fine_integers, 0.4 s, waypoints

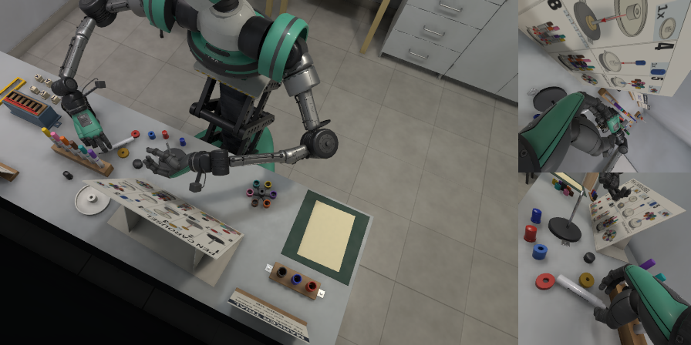R 473 -261 46, 5 10 -99, 48 87 11, 32, tips 15 23 124, 24 70 125, 6 70 125, -10 40 66, -21 39 59. L 493 0 218, 10 -97 22, -30 18 94, 32, tips 15 -23 124, 23 -70 125, 6 -70 125, -10 -40 66, -21 -39 60. Base. Camera 773 451 1072, -42 -15 -90, -47 88 7
47332,-26058,4578,7801,30176,1754,3185,1473,2341,12425,2387,7037,12544,629,7015,12544,-1017,4013,6602,-2108,3932,5929,49328,-33,21777,13472,-1215,3306,3193,1504,-2310,12444,2344,-7005,12544,578,-7002,12531,-960,-4000,6619,-2144,-3878,5977,0,0,0

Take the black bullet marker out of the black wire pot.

47496,-25732,1413,7807,30157,1754,3181,1489,2374,12427,2385,7044,12542,626,7022,12541,-1025,4005,6559,-2069,3932,5925,49326,-26,21784,13471,-1217,3307,3207,1515,-2291,12447,2342,-6976,12555,580,-6966,12487,-968,-4078,6615,-2044,-3881,5982,-2,7,0
